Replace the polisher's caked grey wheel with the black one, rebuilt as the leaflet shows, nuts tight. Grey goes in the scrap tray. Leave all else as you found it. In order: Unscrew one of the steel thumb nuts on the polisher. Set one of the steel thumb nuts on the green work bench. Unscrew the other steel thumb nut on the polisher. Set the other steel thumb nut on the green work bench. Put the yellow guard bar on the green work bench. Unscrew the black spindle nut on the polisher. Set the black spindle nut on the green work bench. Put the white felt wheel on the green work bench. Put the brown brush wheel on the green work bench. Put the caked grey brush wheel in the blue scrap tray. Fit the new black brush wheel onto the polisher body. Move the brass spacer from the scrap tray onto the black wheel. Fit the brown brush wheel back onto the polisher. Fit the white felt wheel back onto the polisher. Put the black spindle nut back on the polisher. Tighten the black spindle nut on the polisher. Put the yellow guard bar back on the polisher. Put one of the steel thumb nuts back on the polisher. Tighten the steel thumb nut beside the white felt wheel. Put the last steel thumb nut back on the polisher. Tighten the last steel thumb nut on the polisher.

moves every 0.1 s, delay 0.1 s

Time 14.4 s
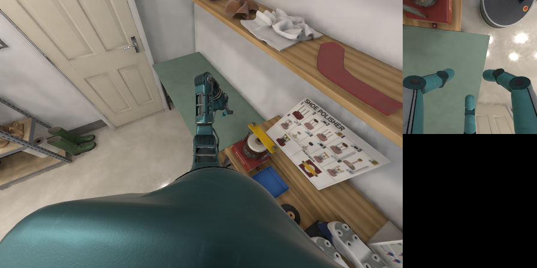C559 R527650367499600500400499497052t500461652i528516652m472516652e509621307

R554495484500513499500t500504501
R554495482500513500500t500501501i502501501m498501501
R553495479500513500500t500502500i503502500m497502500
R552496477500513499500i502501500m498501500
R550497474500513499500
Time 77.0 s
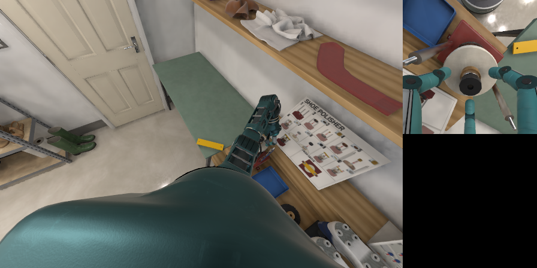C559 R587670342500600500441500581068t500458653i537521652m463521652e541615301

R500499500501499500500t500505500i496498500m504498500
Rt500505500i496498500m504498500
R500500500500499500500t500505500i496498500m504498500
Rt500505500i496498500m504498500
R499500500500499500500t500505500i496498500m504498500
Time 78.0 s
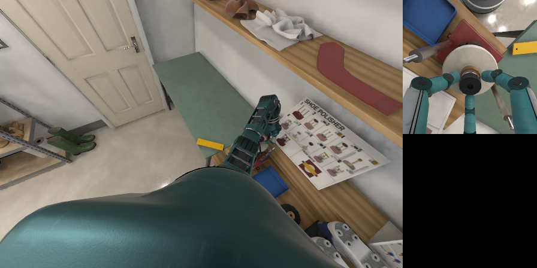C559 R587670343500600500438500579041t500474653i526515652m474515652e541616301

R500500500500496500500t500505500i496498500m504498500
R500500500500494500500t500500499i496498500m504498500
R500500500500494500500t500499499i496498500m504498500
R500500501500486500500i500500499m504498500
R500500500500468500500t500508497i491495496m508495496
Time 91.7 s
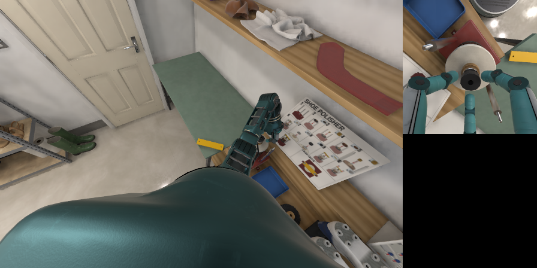C559 R587666343500600500428500569045t500469652i527515652m473515652e539618300

R500504500500512500500
hold
hold
hold
hold
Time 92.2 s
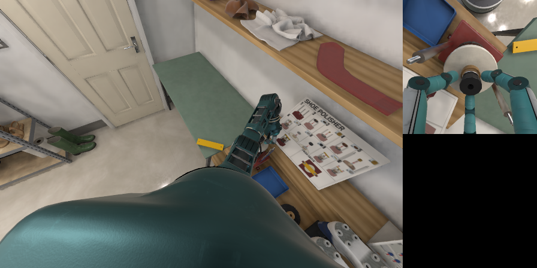C559 R587668342500600500441500581045t500469652i527515652m473515652e541615301

R500500501
R500500502
R499500501500500501500
hold
hold
hold
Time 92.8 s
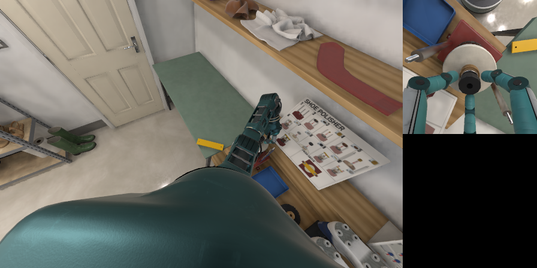C559 R587668343500600500441500581045t500469652i527515652m473515652e541615301

Rt500505500i496498500m504498500
R500500500500499499500
R500500499500497499500t500505500i496498500m504498500
R500500499500495500500t500505500i496498500m504498500
R500499500500494500500t500505500i496498500m504498500
R500500500500491500500t500500499i499500500m504498500
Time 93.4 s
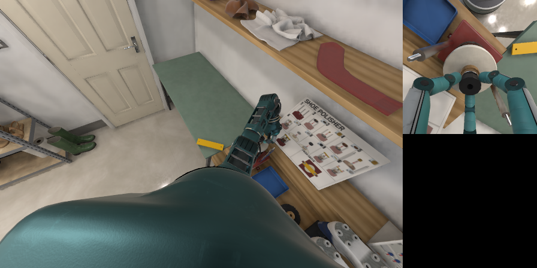C559 R587668342500600500437500578035t500475653i523513653m478513652e540616301

R500500501500475500500t500505498i493496497m506497498
R500500501500457500500t500511495i487492493m512493494
R500499500500448500500t500514495i483490492m514492493
R500498500500446500500i483490492m514492493
R500498500500446500500t500514494i482489491m516491492
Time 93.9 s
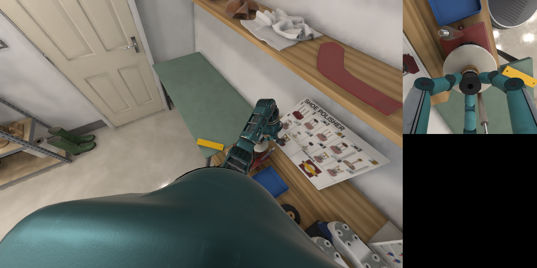C559 R587668343499600500401499517031t500476652i522512652m480512652e535627292

R500498499500446500500
R500498499500446500500
R500498499501450500500
R501499499501468499500
hold
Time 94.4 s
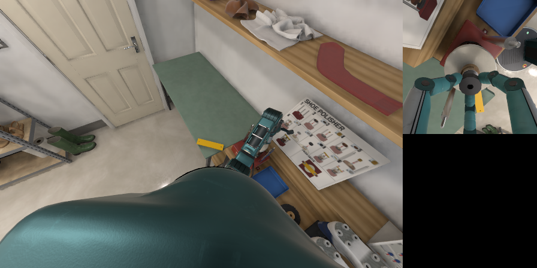C559 R587667343500600500422500437031t500477652i521512652m480512652e535633283

R500500500500498500500
hold
hold
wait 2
R500500499
hold
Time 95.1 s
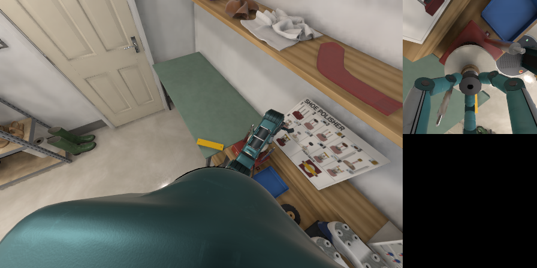C559 R587667343500600500423500436031t500477652i521512652m480512652e535633283

hold
R498486499500499500500
R492472500500498500500
R477469505500497500500
R462479510500495500500
R454495516499494500500
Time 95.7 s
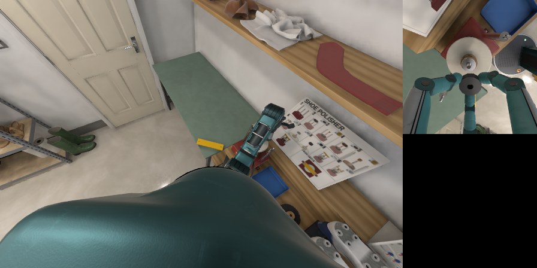C559 R580657344501600500426501433031t500477652i521512652m480512652e534632285

R453509520499494501500
R456520523499494501500
R460526524500494501500
R463529526501493500500
R465531526501493500500
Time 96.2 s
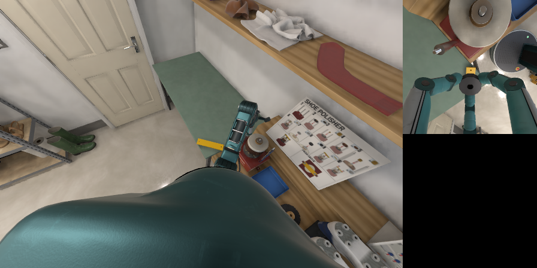C559 R556666356500600499435500424031t500477652i521512652m480512652e522635287

R466532528500492500500
R467532529500492500500i483489491
R467531530501491500500i483489491
R467530529501491500500i483489491
R467528528501491500500i483489491
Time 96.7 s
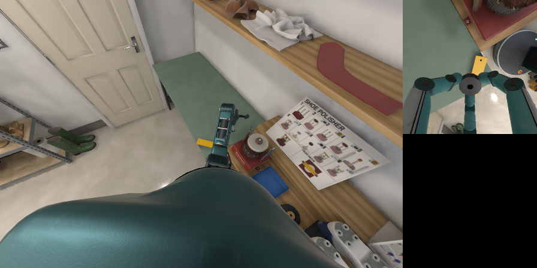C559 R539683371501600499447499415031t500477652i521512652m480512652e515633292

R468525526501491501500i483489491
R475521519501492501500i483488491
R484517511501495500500i483488491
R493510504501498500500i483488491
Ri483488491
